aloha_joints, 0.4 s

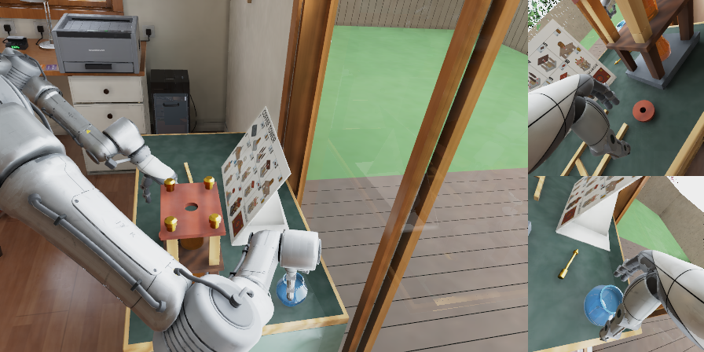R joints 8 65 -36 97 53 -31 10, 550 -479 99, 0 0 -100, 94 34 0, 96, tips 9 -5 134, 26 107 136, 7 108 135, -11 43 72. L joints 51 35 -90 101 30 -36 35, 524 -19 96, 0 0 -100, -43 90 0, 72, tips 11 -7 134, 25 -95 135, 7 -95 135, -11 -44 71. Torso joints 923. Base. Camera -71 -775 866, 68 46 -57, 60 -79 9
[0.885, 0.604, -1.576, 1.769, 0.530, -0.621, 0.607, 0.69, 0.011, -0.007, 0.134, 0.025, -0.095, 0.135, 0.007, -0.095, 0.135, -0.011, -0.044, 0.071, 0.139, 1.126, -0.636, 1.692, 0.920, -0.545, 0.168, 0.93, 0.009, -0.005, 0.134, 0.026, 0.107, 0.136, 0.007, 0.108, 0.135, -0.011, 0.043, 0.072, 0.923, 0.000, 0.000, 0.000]

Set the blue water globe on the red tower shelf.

[0.849, 0.470, -1.599, 1.661, 0.503, -0.605, 0.568, 0.69, 0.011, -0.007, 0.134, 0.025, -0.095, 0.135, 0.007, -0.095, 0.135, -0.011, -0.044, 0.071, 0.138, 1.126, -0.634, 1.695, 0.915, -0.548, 0.172, 0.92, 0.009, -0.005, 0.134, 0.026, 0.107, 0.136, 0.007, 0.108, 0.136, -0.011, 0.043, 0.072, 0.923, 0.000, 0.000, 0.000]
